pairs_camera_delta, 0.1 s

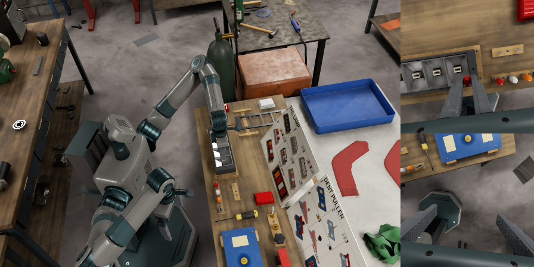R -98 322 1332, 11 66 75, -26 74 -62, 128. L 110 109 1776, 11 67 74, 12 73 -67, 18. Base. Camera 1541, -11 -66 -75

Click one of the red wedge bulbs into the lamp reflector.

R: position x=+0 y=+0 z=+0 rotation rx=+0.0 ry=-0.1 rz=+0.1 | L: position x=+7 y=-3 z=+42 rotation rx=+0.5 ry=-0.1 rz=+0.0 grip=-18 | base forward=+0 left=+0 turn_left=+0.0
